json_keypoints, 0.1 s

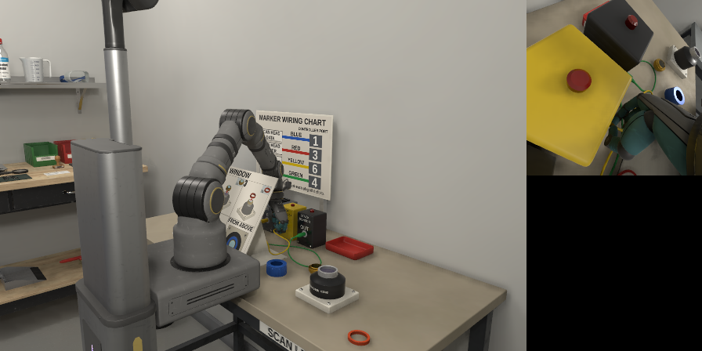R 481 188 37, 6 41 -91, -20 -89 -41, 0, tips 13 33 89, 16 44 92, 5 37 53. Base. Camera -445 -855 531, 62 75 -21, 77 -64 0
{"arm": {"points": [474.1, 138.4, 146.4, 483.1, 196.5, 41.3, 479.2, 178.7, 33.1], "thumb": [12.9, 32.8, 89.0], "index": [16.0, 44.2, 91.8], "middle": [5.3, 37.4, 52.9]}, "base": [0.0, 0.0, 0.000]}

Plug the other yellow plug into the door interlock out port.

{"arm": {"points": [473.1, 138.9, 146.9, 482.2, 197.0, 41.8, 478.3, 179.2, 33.6], "thumb": [15.9, 39.8, 85.0], "index": [18.0, 38.2, 85.8], "middle": [5.3, 36.4, 56.9]}, "base": [-0.2, -0.1, 0.000]}
